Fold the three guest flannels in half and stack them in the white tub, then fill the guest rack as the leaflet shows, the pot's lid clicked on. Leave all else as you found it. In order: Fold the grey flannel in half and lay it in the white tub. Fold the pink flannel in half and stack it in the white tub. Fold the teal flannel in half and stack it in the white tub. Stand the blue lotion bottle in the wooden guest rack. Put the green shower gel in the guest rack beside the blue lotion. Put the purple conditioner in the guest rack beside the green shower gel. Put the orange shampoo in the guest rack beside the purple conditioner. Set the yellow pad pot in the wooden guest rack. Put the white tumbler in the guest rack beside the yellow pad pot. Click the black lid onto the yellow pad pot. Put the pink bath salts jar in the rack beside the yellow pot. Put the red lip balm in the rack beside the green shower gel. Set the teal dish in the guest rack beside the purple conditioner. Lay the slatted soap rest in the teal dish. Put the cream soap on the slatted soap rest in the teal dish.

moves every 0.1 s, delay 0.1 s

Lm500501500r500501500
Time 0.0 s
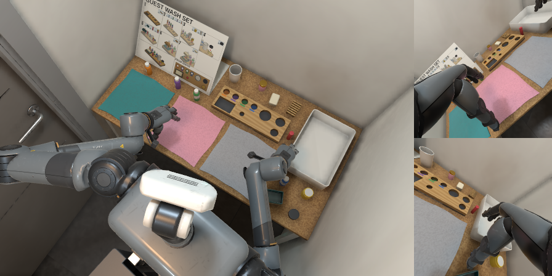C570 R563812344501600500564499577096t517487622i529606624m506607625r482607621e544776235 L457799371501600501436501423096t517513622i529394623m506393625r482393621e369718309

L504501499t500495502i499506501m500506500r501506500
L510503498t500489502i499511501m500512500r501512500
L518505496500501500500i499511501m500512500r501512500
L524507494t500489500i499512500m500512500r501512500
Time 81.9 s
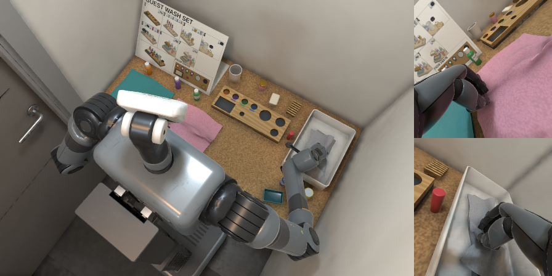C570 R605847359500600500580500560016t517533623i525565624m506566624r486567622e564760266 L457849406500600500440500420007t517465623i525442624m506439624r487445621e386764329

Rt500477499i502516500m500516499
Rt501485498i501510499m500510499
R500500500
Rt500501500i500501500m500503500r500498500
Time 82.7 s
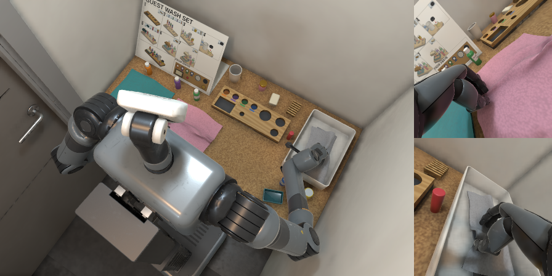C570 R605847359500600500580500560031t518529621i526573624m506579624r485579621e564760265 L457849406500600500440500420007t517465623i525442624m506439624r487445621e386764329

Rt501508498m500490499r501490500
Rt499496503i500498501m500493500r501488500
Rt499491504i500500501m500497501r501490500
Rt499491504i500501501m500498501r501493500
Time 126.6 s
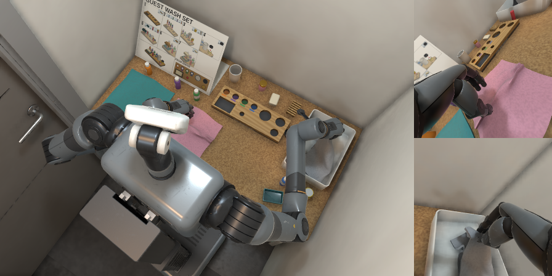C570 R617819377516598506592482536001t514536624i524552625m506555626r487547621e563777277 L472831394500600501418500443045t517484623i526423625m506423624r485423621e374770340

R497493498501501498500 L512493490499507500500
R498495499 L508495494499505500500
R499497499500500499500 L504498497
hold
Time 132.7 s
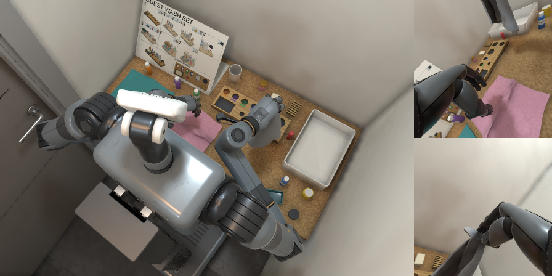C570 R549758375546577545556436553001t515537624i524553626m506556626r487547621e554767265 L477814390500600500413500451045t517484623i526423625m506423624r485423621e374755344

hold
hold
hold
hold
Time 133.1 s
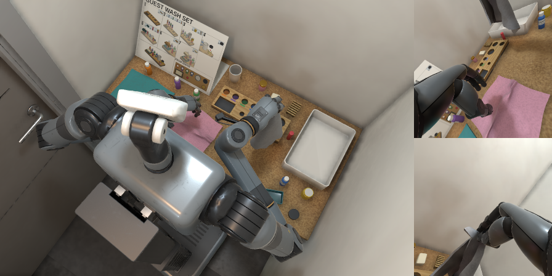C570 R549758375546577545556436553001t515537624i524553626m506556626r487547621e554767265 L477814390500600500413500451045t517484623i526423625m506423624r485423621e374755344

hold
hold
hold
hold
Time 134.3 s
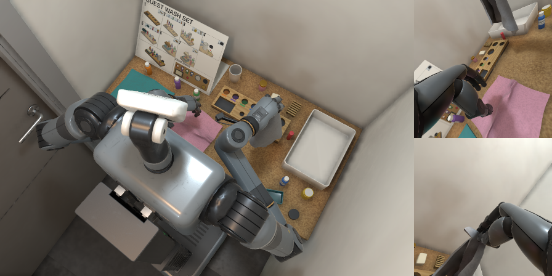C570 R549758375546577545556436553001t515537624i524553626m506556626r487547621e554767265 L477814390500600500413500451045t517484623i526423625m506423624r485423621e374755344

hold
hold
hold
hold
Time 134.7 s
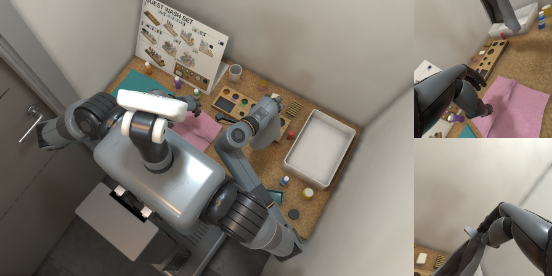C570 R549758375546577545556436553001t515537624i524553626m506556626r487547621e554767265 L477814390500600500413500451045t517484623i526423625m506423624r485423621e374755344

hold
hold
hold
hold
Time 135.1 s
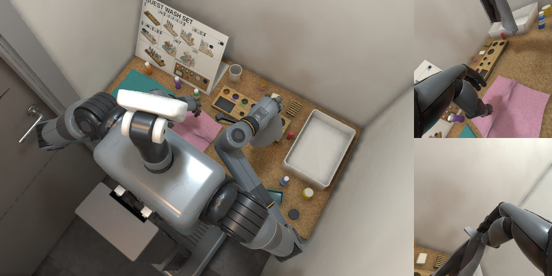C570 R549758375546577545556436553001t515537624i524553626m506556626r487547621e554767265 L477814390500600500413500451045t517484623i526423625m506423624r485423621e374755344

hold
hold
hold
hold
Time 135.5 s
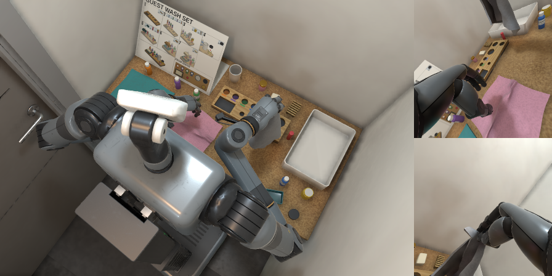C570 R549758375546577545556436553001t515537624i524553626m506556626r487547621e554767265 L477814390500600500413500451045t517484623i526423625m506423624r485423621e374755344

hold
hold
hold
hold
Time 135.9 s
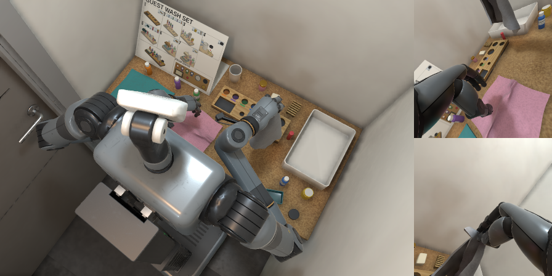C570 R549758375546577545556436553001t515537624i524553626m506556626r487547621e554767265 L477814390500600500413500451045t517484623i526423625m506423624r485423621e374755344

hold
hold
R498500502 L501498502499499498500t500498500i500502500m500502500r500502500
R497500504500501499500 L503495504497498497500t500496500m500501500
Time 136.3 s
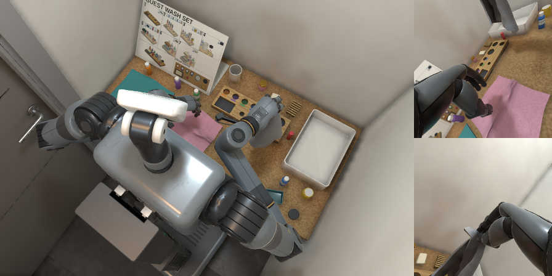C570 R549758375546577545556436553001t515537624i524553626m506556626r487547621e554767265 L477813390501600499413500451044t517484623i526423625m506423624r485423621e374755344

R496499506 L505493506495496496500t501489499i500506499m500503500
R495500508499501500500 L507491509493494495500t500498500i500502500m500501500
R494500509499502500500 L509490510491493493500t500502500i500499500
R493500510500502500500 L509489511491492492500i500498500
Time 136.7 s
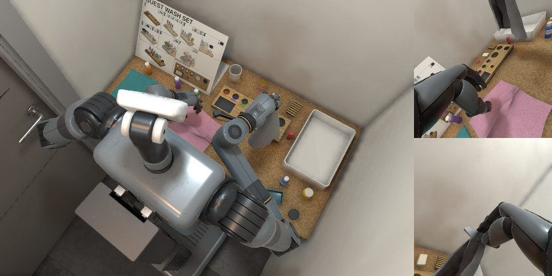C570 R547758378547577543556436552001t515537624i524553626m506556626r487547621e553768269 L480810393507599491416501445035t517477623i526427624m506425624r485424621e375755346

R493500510500502500500 L509488511491492492500i500499500
R493500509500502500500 L509488511491492493500
R493500510 L509488512491492493500
R493500510500501500500 L509489511490492492500
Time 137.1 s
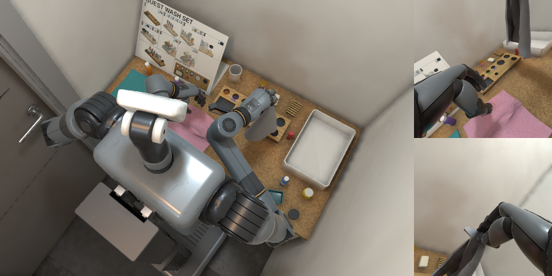C570 R544758382549577542558436550001t515537624i524553626m506556626r487547621e549770276 L484805397520596479424502435040t517481623i526425625m506425624r485424621e377757348

R493499510500502500500 L510489510491493492500
R493499510500502500500 L511489510491493492500
R493500510500502500500e496501515 L511491510492492492500
R493500509500502500500 L511492510492492491500
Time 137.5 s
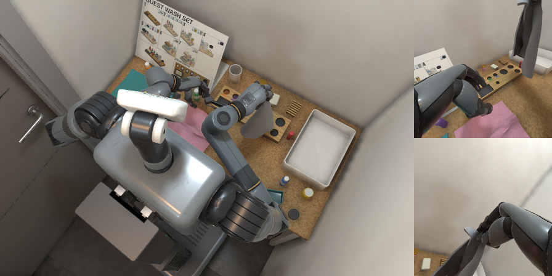C570 R541758386550577541559436549001t515537624i524553626m506556626r487547621e546772282 L489800401535589469432501427040t517481623i526425625m506425624r485424621e379759349

R494500509 L513492509493493490500
R494500509500501500500 L514493508493493490500
R493499509500502500500 L514495508493493490500
R493499509500502500500 L514495508494493490500
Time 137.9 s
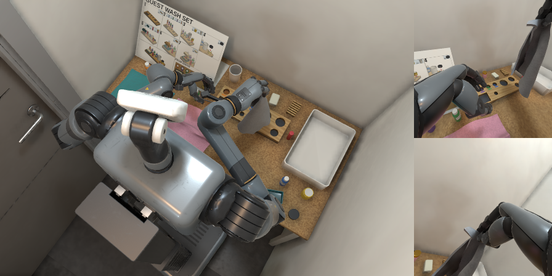C570 R538758391551577539561436547001t515537624i524553626m506556626r487547621e543772290 L496796406552577464441502419040t517481623i526425625m506425624r485424621e385764348

R494500509500502500500 L515495508494493489500
R494500508 L515495507493493489500
R494500508500501500500 L515495507493493489500
R494500509500502500500 L515496507494493489500
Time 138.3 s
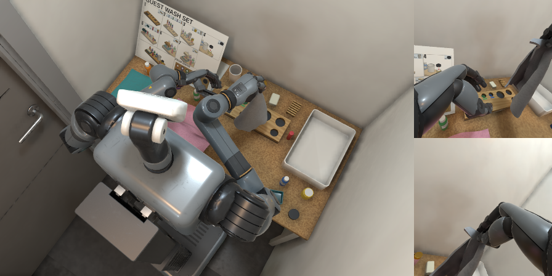C570 R536758395552577538562436545001t515537624i524553626m506556626r487547621e540772295 L503794409568563463450502413040t517481623i526425625m506425624r485424621e390768346

R494500509500502500500 L515496507494492489500
R494499509 L515495507494493490500
R494500507500501500500 L514496507494494491500
R496500506500502501500 L511497505495495492500
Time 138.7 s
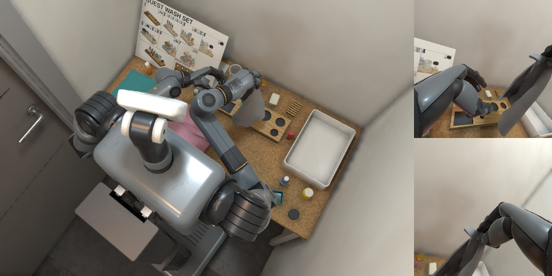C570 R533758398553576537563436544001t515537624i524553626m506556626r487547621e537771298 L509791412579550465459502409040t517481623i526425625m506425624r485424621e395770344

R497500505 L508497503497496494500
R497499503 L505498502498497496500
L503499501
R500500500
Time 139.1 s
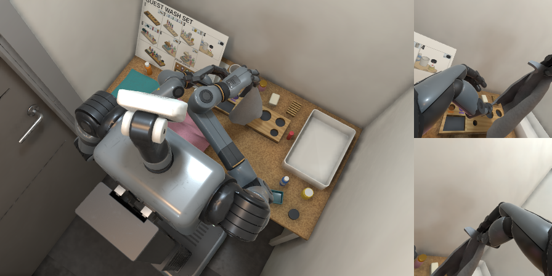C570 R532758400553577536564436543001t515537624i524553626m506556626r487547621e535771301 L512790414585542467464500407040t517481623i526425625m506425624r485424621e400772342

hold
hold
hold
hold
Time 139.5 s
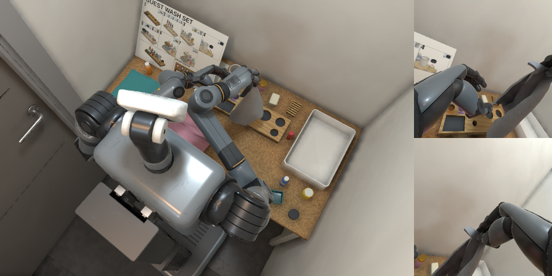C570 R532758400553577536564436543001t515537624i524553626m506556626r487547621e535771301 L513790414585542467464500407040t517481623i526425625m506425624r485424621e400772342

hold
hold
hold
L503501499500499500500t500499500i500501500m500501500r500501500
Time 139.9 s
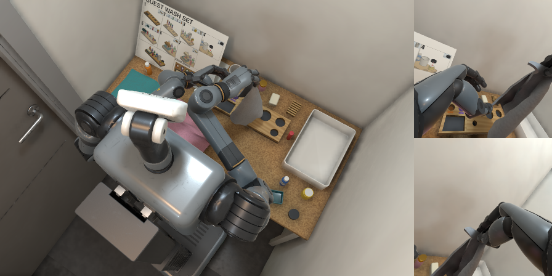C570 R532758400553577536564436543001t515537624i524553626m506556626r487547621e535771301 L512790413585542467464500407040t517481623i526425625m506425624r485424621e400772342

L507503498i500501500m500499500r500505500
L511506497500498500500t501491499i500505500m500502500
L514507497500497500500t500498500i500502500r500501500
L517508496500497500500t500496500i500502500m500501500r500501500
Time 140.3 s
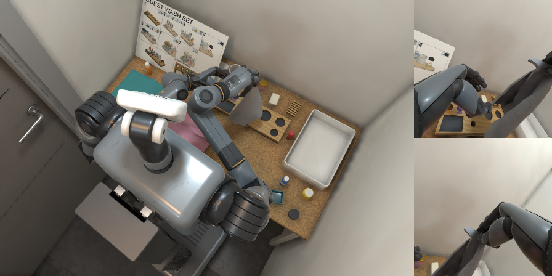C570 R532758400553577536564436543001t515537624i524553626m506556626r487547621e535771301 L517793413586542470466500406032t517476623i526428625m506426624r485429621e405774339

L519509495500497500500t501485497i499509498m500505499e518505493
L519509495500497500500t500501500i500501500m500500501e514503498
L519508495t500491498i500506499m500504499e511502502
L519508495t499508502i500496501m500501501e510502505
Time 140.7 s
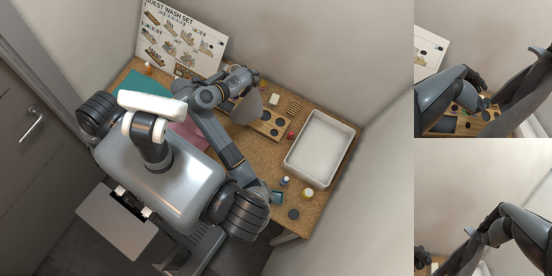C570 R532758400553577536564436543001t515537624i524553626m506556626r487547621e535771301 L524796411586542472470500405024t518471622i525432624m506428624r485429621e410776338

L518508495m500501500e509502506
L517507496e508502506
L514506496e506501506
L510504497e504501505
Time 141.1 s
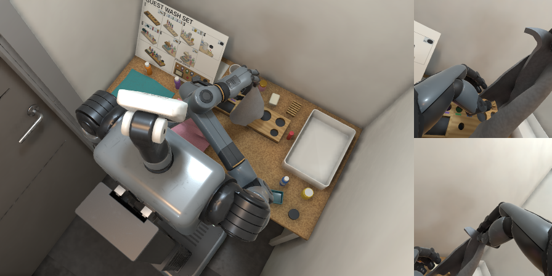C570 R532758400553577536564436543001t515537624i524553626m506556626r487547621e535771301 L532799409586542472470500405030t517476624i526430625m506429624r485429621e414777341

L506503498e502501503
Le501500502
hold
L500500500
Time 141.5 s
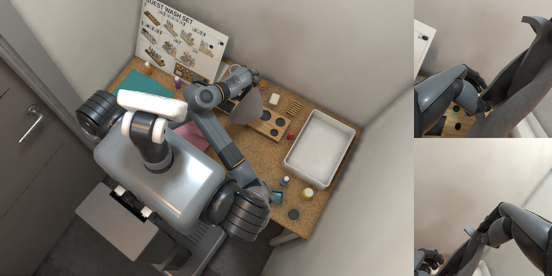C570 R532758400553577536564436543001t515537624i524553626m506556626r487547621e535771301 L534800408587542472470500405030t517477624i526430625m506429624r485429621e415777342

hold
hold
hold
hold
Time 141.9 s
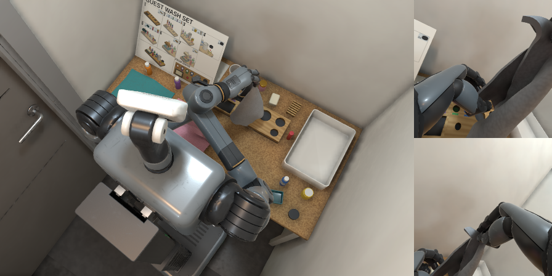C570 R532758400553577536564436543001t515537624i524553626m506556626r487547621e535771301 L534801408587542473470500405030t517477624i526430625m506429624r485429621e415777342

hold
hold
hold
hold
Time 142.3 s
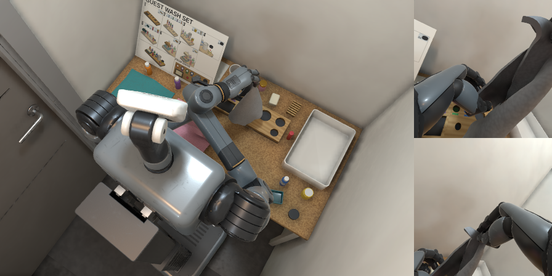C570 R532758400553577536564436543001t515537624i524553626m506556626r487547621e535771301 L534801408587542473470500405030t517477624i526430625m506429624r485429621e415777342

hold
hold
hold
hold
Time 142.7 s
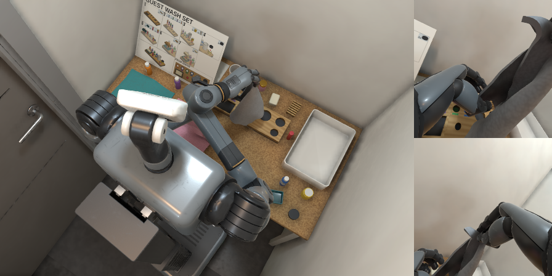C570 R532758400553577536564436543001t515537624i524553626m506556626r487547621e535771301 L534801408587542473470500405030t517477624i526430625m506429624r485429621e415777342

hold
hold
hold
hold
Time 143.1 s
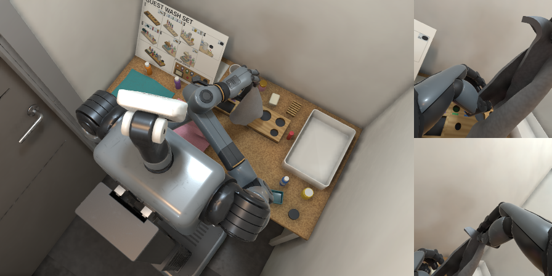C570 R532758400553577536564436543001t515537624i524553626m506556626r487547621e535771301 L534801408587542473470500405030t517477624i526430625m506429624r485429621e415777342

hold
hold
hold
hold
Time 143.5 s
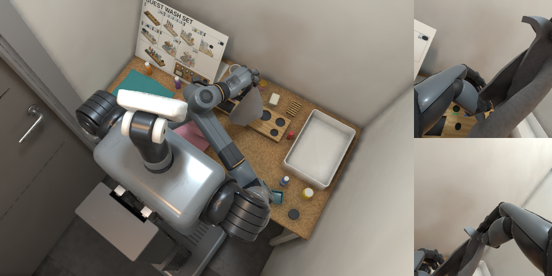C570 R532758400553577536564436543001t515537624i524553626m506556626r487547621e535771301 L534801408587542473470500405030t517477624i526430625m506429624r485429621e415777342

hold
hold
hold
hold
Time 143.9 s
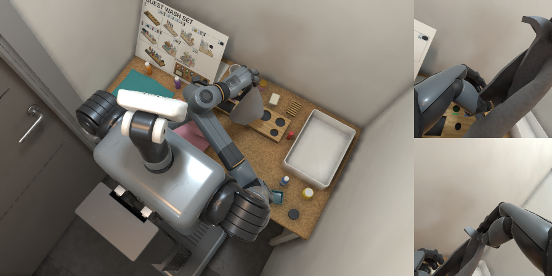C570 R532758400553577536564436543001t515537624i524553626m506556626r487547621e535771301 L534801408587542473470500405030t517477624i526430625m506429624r485429621e415777342

hold
hold
hold
hold
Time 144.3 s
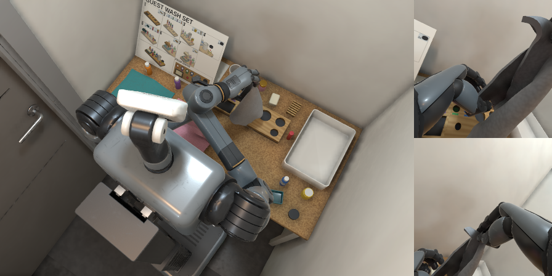C570 R532758400553577536564436543001t515537624i524553626m506556626r487547621e535771301 L534801408587542473470500405030t517477624i526430625m506429624r485429621e415777342

hold
Lt500495500i500504500m500504500r500504500
Lt500494500m500505500r500505500
Li500505500m500505500
Lt500495500i500505500m500505500r500505500
Lt500496500i500505500m500505500r500505500
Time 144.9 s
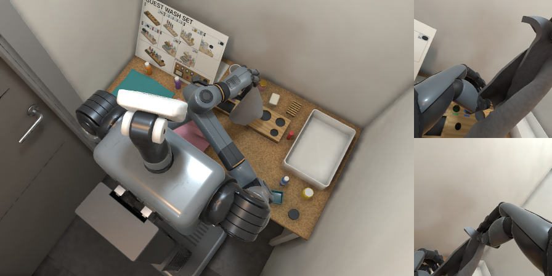C570 R532758400553577536564436543001t515537624i524553626m506556626r487547621e535771301 L534801408587542473470500405019t517471624i525435625m506435625r486434621e415777342

Lt500496500i500505500m500505500r500505500
Lt500495500i500505500m500505500r500505500
Lt500495500i500505500m500505500r500505500
Lt500495500i500505500m500505500r500505500
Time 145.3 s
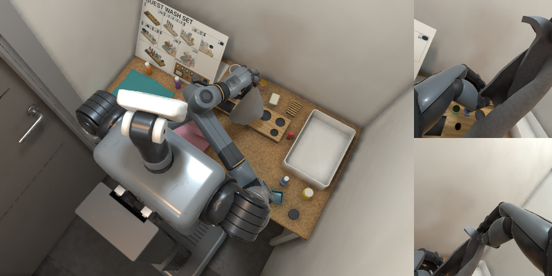C570 R532758400553577536564436543001t515537624i524553626m506556626r487547621e535771301 L534801408587542473470500405007t517465624i525441625m506441625r486441621e415777342

Lt500495500i500505500m500505500r500505500
Lt500495500i499505500m500505500r500505500
Lt500494500i499506500m500505500r500505500
Lt500493499i499507499m500506499r500505500
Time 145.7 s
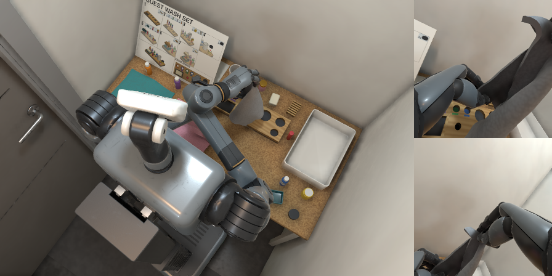C570 R532758400553577536564436543001t515537624i524553626m506556626r487547621e535771301 L534801408587542473470500405001t517463625i524445626m506445626r487447621e415777342

Lt500497499i499508498m500508499r500505500
Lt501484495i499510497m500506497r500504500
Lt503471489i499516494m500509495
Lt506459480i498522489m500512492
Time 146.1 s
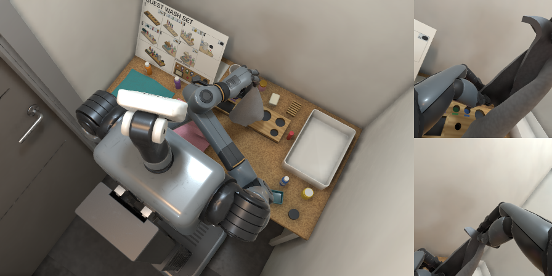C570 R532758400553577536564436543001t515537624i524553626m506556626r487547621e535771301 L534801408587542473470500405000t516464625i524448625m506447626r487451621e415777342

Lt506459479i498523489
hold
hold
hold
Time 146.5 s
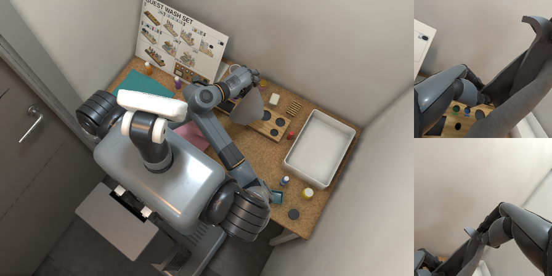C570 R532758400553577536564436543001t515537624i524553626m506556626r487547621e535771301 L534801408587542473470500405000t517462625i524447626m506446626r487452621e415777342

hold
hold
hold
hold
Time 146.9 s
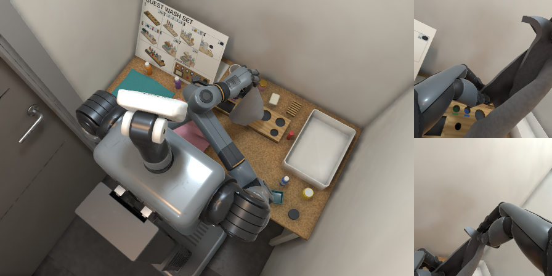C570 R532758400553577536564436543001t515537624i524553626m506556626r487547621e535771301 L534801408587542473470500405000t517462625i524447626m506446626r487452621e415777342

hold
hold
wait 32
R501499499501499500500 L498498501502500502500
R503498498501497502500 L495496502503501503500
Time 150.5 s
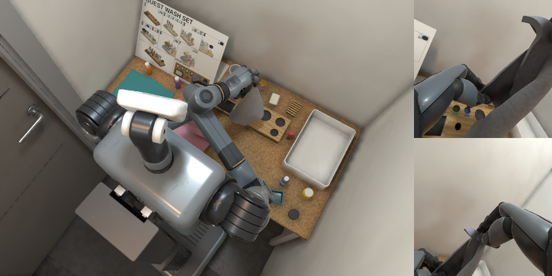C570 R532758400553577536564436543001t515537624i524553626m506556626r487547621e535771301 L534801408587542473470500405000t517462625i524447626m506446626r487452621e415777342

R505497497501495504500 L492493502504502505500
R506496496501494504500e511501489 L490491503505502506500
R507496495502493505500e513501487 L488490504506503507500
R508496495502492506500e512501484 L488490504507503508500
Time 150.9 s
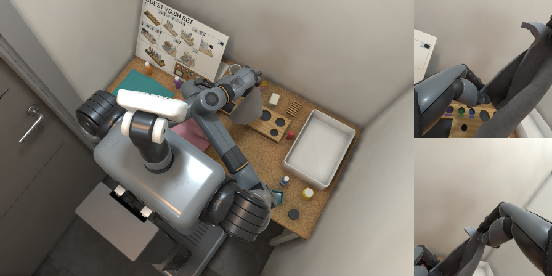C570 R534757399547579540564438546001t515537624i524553626m506556626r487547621e538771297 L531798409583549474468503405000t517462625i524448626m506446626r487452621e413776343

R508496495502492506500 L487489505507503509500
R508496495502492506500 L487489505507504509500e486494515
R508497495502492506500 L488488504507504508500t505460480e486494515
R507499496502492506500 L488489504507503508500e488495512
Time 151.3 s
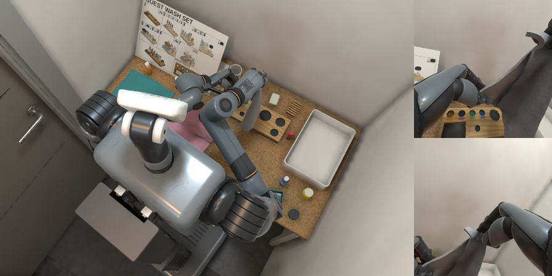C570 R537756397533581549563443553001t515537624i524553626m506556626r487547621e544771288 L524793412573564476462509408000t517462625i524448626m506447626r487452621e406774349

R507500496502492506500 L488489504508503508500
R507502496501492506500 L488488503508503508500
R507504496501492506500 L489488503508503507500
R506505496502492507500 L489489503508502507500
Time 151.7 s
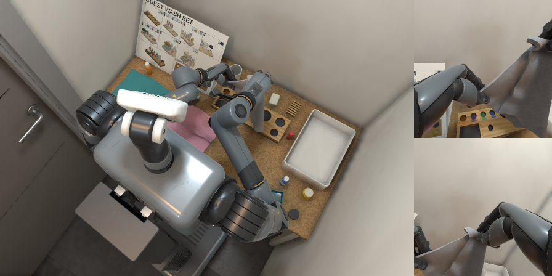C570 R539756396521582553561447559001t515537624i524553626m506556626r487547621e547771282 L519789413565573480457514411000t517462625i524447626m506447626r487452621e403772352

R506506496502492507500 L489489503508502508500
R506507497501492507500 L490489502508503508500
R506507498501492507500 L490488502509503507500
R505509498501492507500 L490489502509502507500
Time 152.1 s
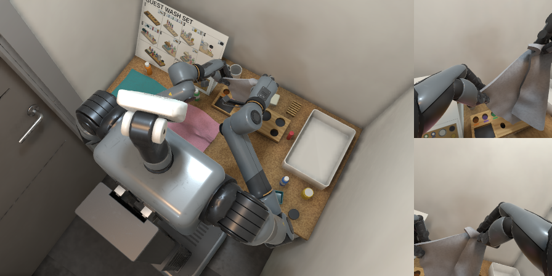C570 R541759394503583556559453566001t515537624i524553626m506556626r487547621e551770272 L514784415555583489451521415000t517462625i524447626m506446626r487452621e398770357

R504510498501492507500 L491489502509501507500
R503511498501493507500 L492489501509501507500
R503513499501493507500 L493490500509502507500
R503515499501492507500 L493490500509502507500
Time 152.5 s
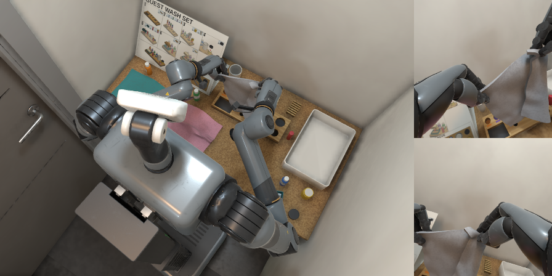C570 R542764394488581557556458572001t515537624i524552626m506556626r487547621e553768265 L510779416546589500447527419000t517462625i524447626m506446626r487452621e396768359

R502515500501492507500 L493490500509501507500
R502515500500493507500 L494490500509501506500
R501513500500493507500 L494492500508501505500
R501511500500494506500e511491495 L495493500507501505500
